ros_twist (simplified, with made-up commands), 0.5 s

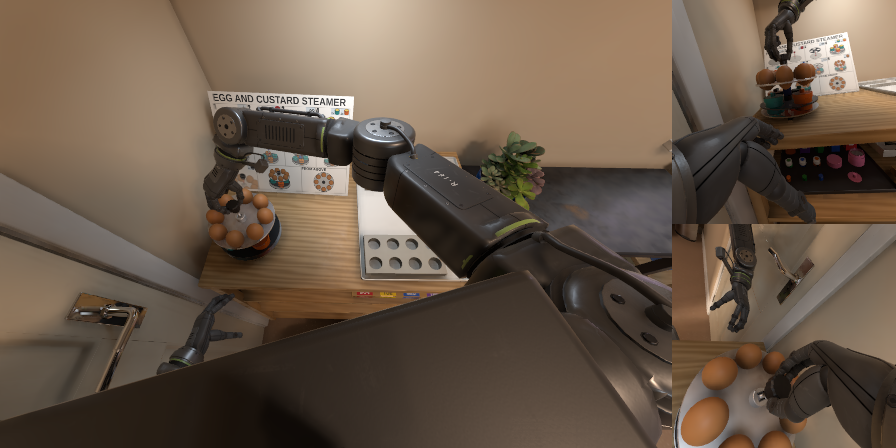R 497 154 164, 1 0 -100, -41 91 -1, 25, tips 13 20 104, 20 58 105, 5 58 105, -9 35 47, -18 35 43. L 265 218 8, 27 -57 -78, -96 -9 -27, 81, tips 13 10 103, 18 -89 104, 3 -90 105, -11 -90 102, -24 -88 86. Base. Head -15 60. Camera 117 -15 631, 48 -13 -87, -26 -97 0

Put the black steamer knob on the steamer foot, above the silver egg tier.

right_twist: {linear: {x: 0.000, y: 0.001, z: -0.038}, angular: {x: 0.00, y: 0.00, z: -0.04}}
right_gripper: {position: 0.010}
right_thumb: {thumb_x: 0.002, thumb_y: -0.001, thumb_z: 0.001}
right_index: {index_x: 0.000, index_y: 0.000, index_z: 0.000}
right_middle: {middle_x: 0.000, middle_y: -0.003, middle_z: -0.001}
right_ring: {ring_x: 0.000, ring_y: 0.000, ring_z: 0.000}
right_little: {little_x: 0.000, little_y: 0.000, little_z: 0.000}
left_twist: {linear: {x: 0.000, y: 0.000, z: 0.000}, angular: {x: 0.00, y: 0.00, z: 0.00}}
left_gripper: {position: 0.081}
left_thumb: {thumb_x: 0.000, thumb_y: 0.000, thumb_z: 0.000}
left_index: {index_x: 0.000, index_y: 0.000, index_z: 0.000}
left_middle: {middle_x: 0.000, middle_y: 0.000, middle_z: 0.000}
left_ring: {ring_x: 0.000, ring_y: 0.000, ring_z: 0.000}
left_little: {little_x: 0.000, little_y: 0.000, little_z: 0.000}
cmd_vel: {linear: {x: 0.000, y: 0.000}, angular: {z: 0.000}}
head: {pan: 0.00, tilt: 0.00}
